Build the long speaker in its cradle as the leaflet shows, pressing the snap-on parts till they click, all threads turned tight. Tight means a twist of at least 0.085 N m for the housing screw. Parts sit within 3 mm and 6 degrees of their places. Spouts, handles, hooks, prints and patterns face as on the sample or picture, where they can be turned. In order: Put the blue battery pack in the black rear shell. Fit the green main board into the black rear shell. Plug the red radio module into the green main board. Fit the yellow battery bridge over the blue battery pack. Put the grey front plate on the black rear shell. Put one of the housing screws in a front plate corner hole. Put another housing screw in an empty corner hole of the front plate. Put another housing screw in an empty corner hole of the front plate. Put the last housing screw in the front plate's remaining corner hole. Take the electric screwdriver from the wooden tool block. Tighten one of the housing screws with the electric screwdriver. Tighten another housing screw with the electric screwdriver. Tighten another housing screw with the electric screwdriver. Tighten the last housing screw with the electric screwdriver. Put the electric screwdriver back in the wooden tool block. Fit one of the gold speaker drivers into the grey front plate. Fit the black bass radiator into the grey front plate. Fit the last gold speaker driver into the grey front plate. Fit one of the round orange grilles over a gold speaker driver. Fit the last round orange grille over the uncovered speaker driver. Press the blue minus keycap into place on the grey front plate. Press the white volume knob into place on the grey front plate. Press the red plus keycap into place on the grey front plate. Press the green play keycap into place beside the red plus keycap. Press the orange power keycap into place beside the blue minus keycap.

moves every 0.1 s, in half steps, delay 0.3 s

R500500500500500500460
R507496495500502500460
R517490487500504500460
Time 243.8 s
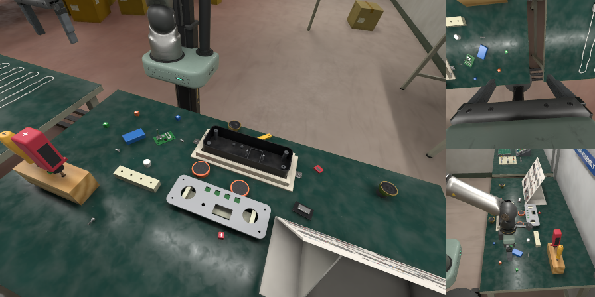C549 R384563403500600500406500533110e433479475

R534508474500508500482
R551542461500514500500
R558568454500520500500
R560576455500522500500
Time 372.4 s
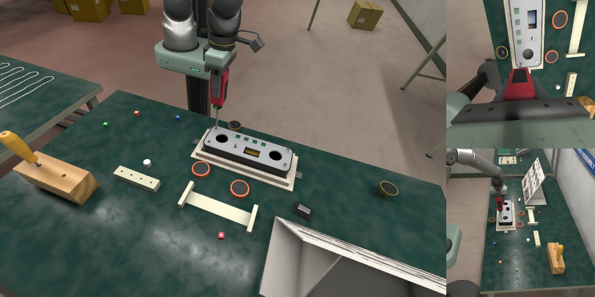C549 R502582377499600500466500406042e468473444

R500512500
hold
R500512500
hold
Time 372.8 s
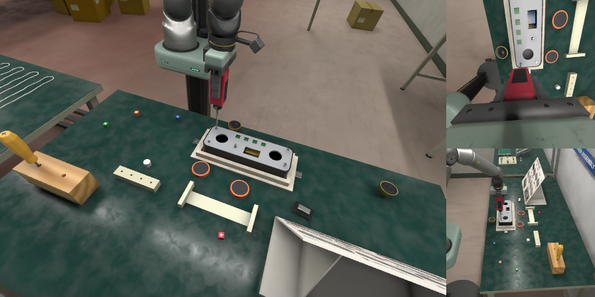C549 R502582377499600500466500406042e468473444

hold
R500512500
hold
hold
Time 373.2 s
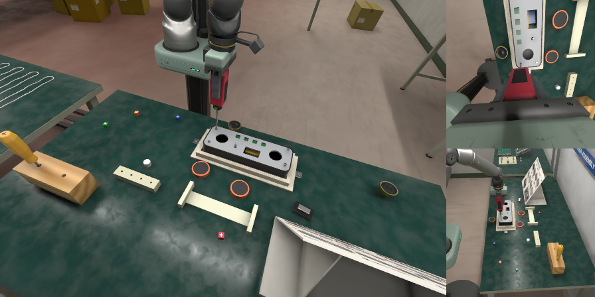C549 R502583377499600500466500406042e468473444

hold
hold
hold
hold
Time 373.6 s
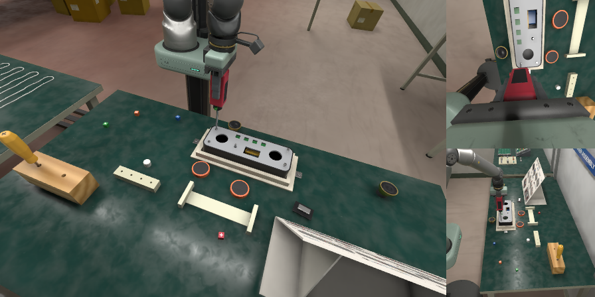C549 R502583377499600500466500406042e468473444

hold
hold
hold
hold
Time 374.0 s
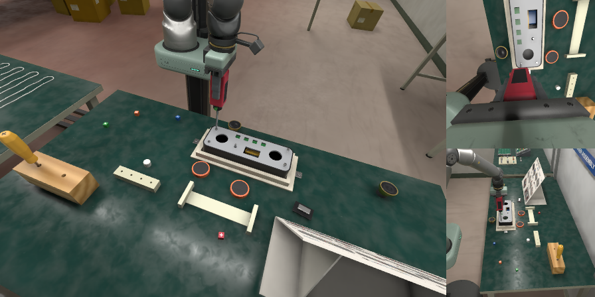C549 R502583377499600500467500406042e468473443

hold
hold
hold
hold
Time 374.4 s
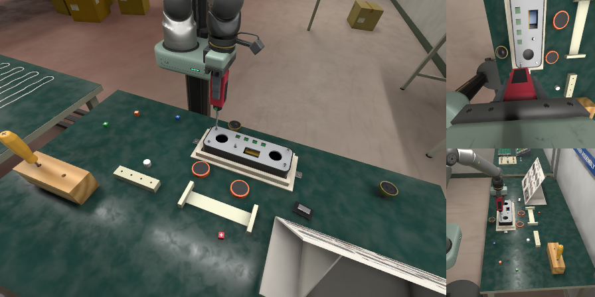C549 R502583377499600500468500405042e468473443

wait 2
R500506500500498500500
R500504500500494500500
R500502500
R500496502
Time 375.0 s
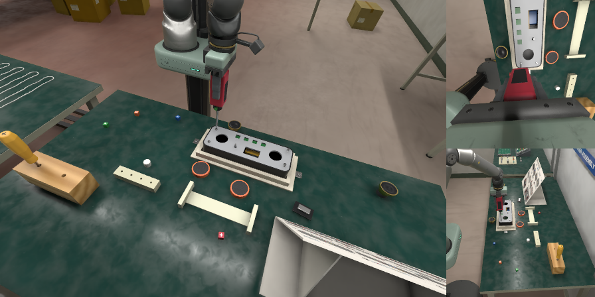C549 R502583377499600500469500405042e468473443

R500490502
R502482500
R507470497
R518462493
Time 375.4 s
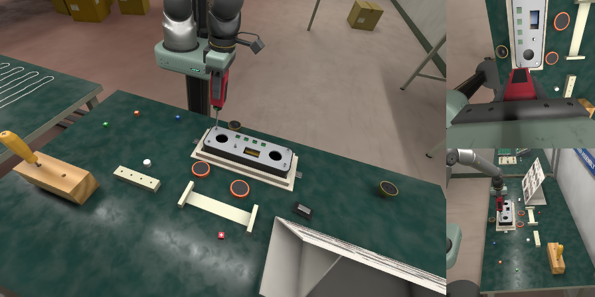C549 R502582378499600500470500404042e468473444

R546464483
R573472472
R589486464500502500500
R592494465
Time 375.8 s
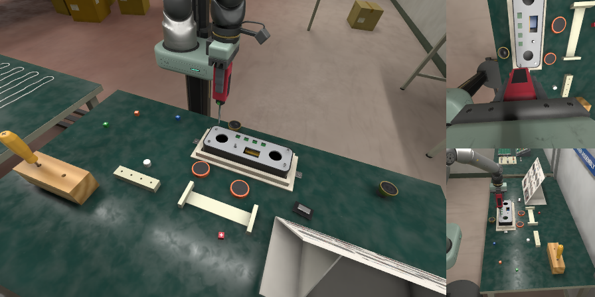C549 R507575376499600500470500405042e469473445

R592498465500502500500
R594500466e557544460
R595500464500502498500e558548463
R593500463
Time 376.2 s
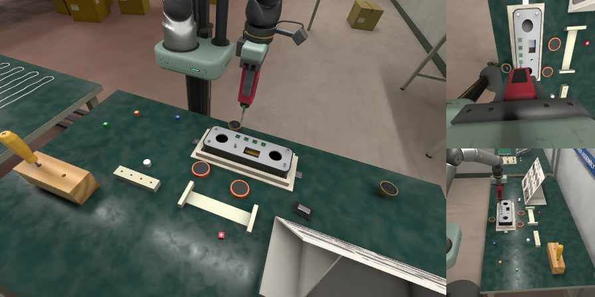C549 R527574368499600501469500405042e478480436

R591500465498502500500
R590504467498502500500
R579512471
R560518475500502500500
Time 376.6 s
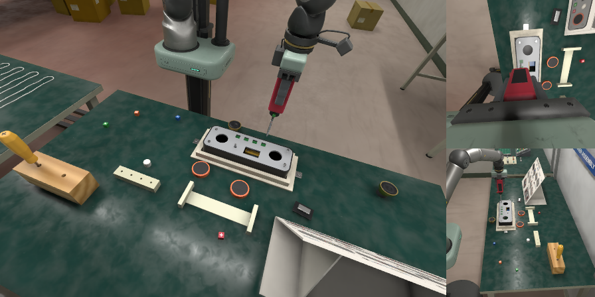C549 R547574361499600501468501405042e492492427

R533518486
R511514496
hold
hold
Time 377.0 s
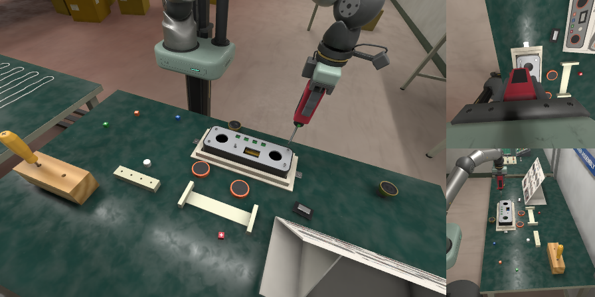C549 R561578356499600501467501406042e502505422

R500498500
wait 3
R498500500
R498504502
R500506502
R500506500
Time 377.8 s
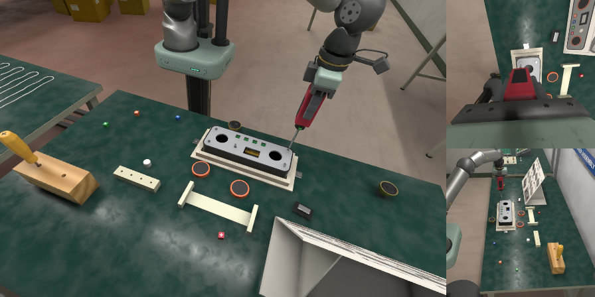C549 R561579356499600501467500406042e502505422

R500508500
R500508500
R500506500
R500508500
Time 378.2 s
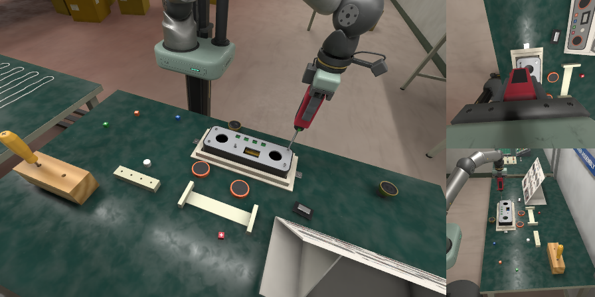C549 R561580356499600501467500406042e502506422

R500510500
R500512500
hold
hold
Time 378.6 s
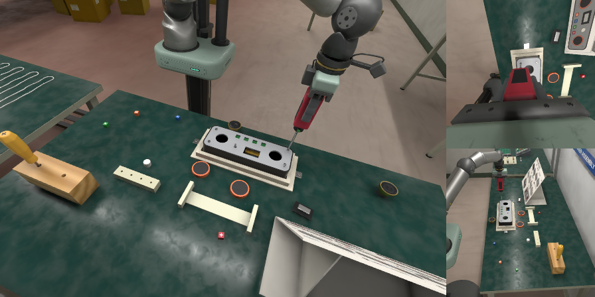C549 R561581356499600501467500406042e502506421

R500512500
hold
R500512500
hold
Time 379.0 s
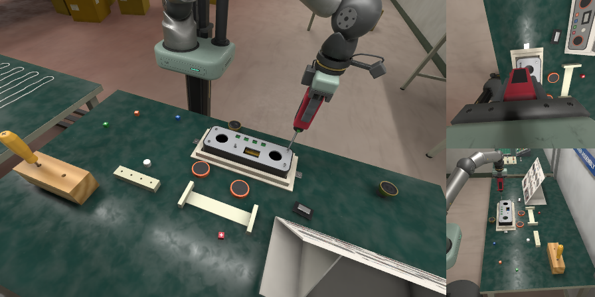C549 R561581356499600501467500406042e502506421

R500514500
hold
hold
hold
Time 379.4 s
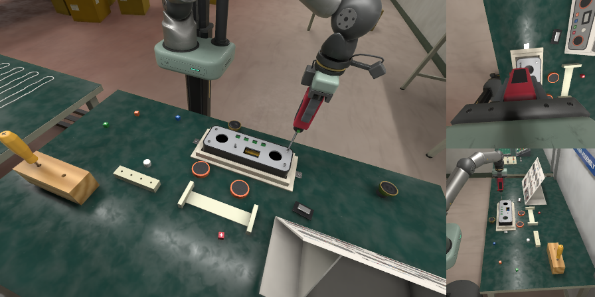C549 R561581356499600501467500406042e502506421

R500512500
hold
hold
R500514500
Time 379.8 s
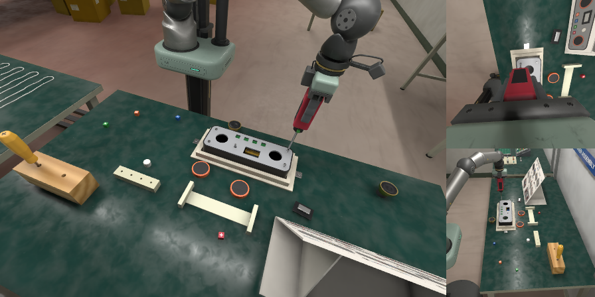C549 R561581356499600501467500406042e502506421

hold
hold
hold
R500514500
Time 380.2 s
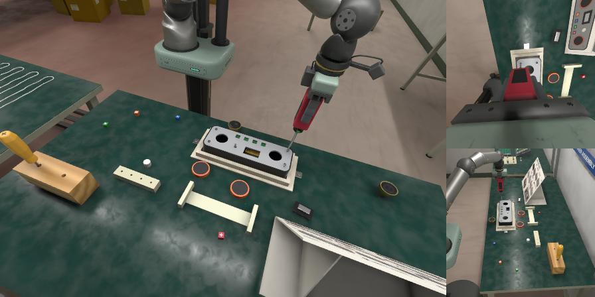C549 R561582356499600501467500406042e502506421

hold
hold
hold
R500514500
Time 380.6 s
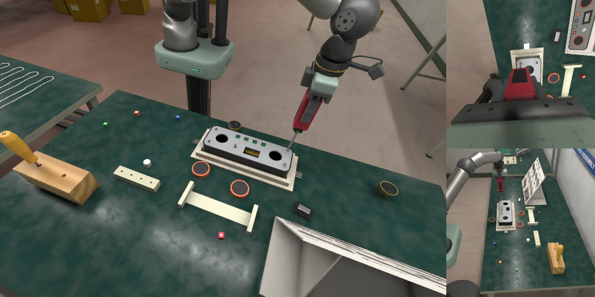C549 R561582356499600501467500406042e502506421

hold
hold
hold
R500514500
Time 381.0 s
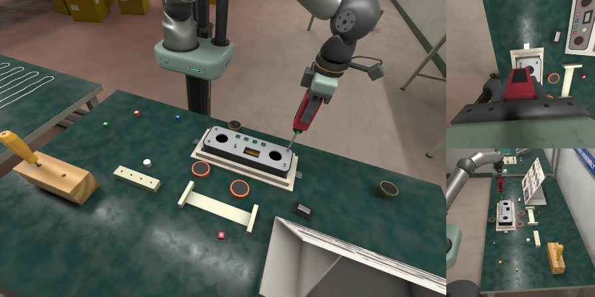C549 R561582356499600501467500406042e502506421

hold
hold
hold
hold
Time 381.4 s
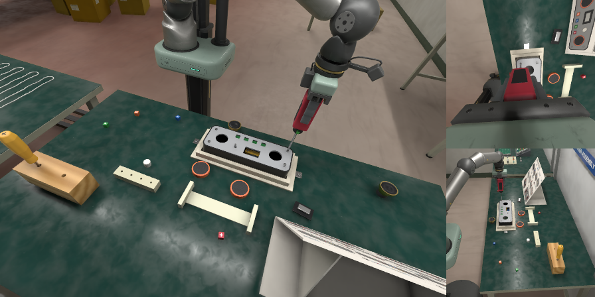C549 R561583356499600501467500406042e502506421

hold
hold
hold
hold
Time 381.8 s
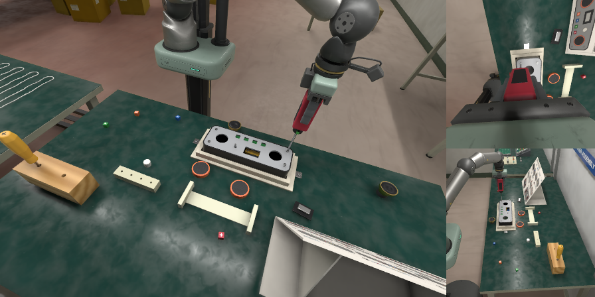C549 R561583356499600501467500406042e502506421

hold
hold
hold
hold
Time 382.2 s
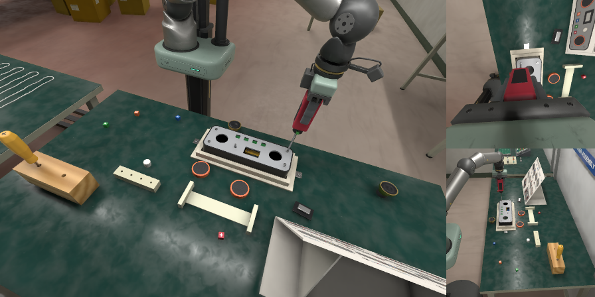C549 R561583356499600501467500406042e502506421

hold
hold
hold
hold
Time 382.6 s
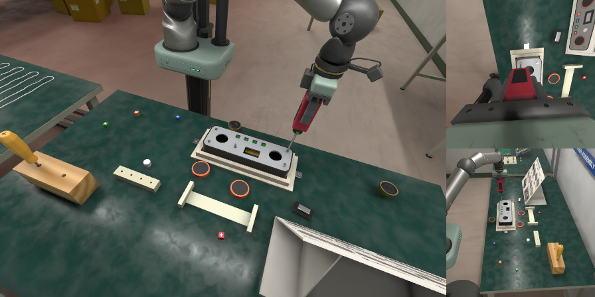C549 R561583356499600501467500406042e502506421

hold
hold
hold
hold
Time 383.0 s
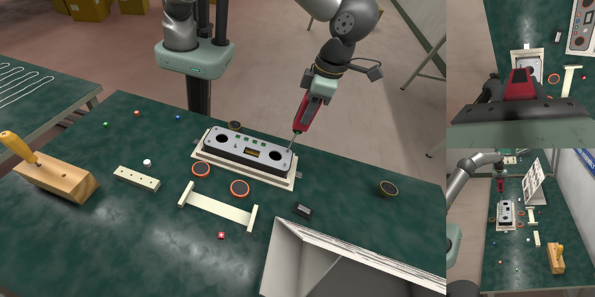C549 R561583356499600501468500405042e502506421

hold
R500508500500500500500
R500506500500494500500
R500502500
R500496500
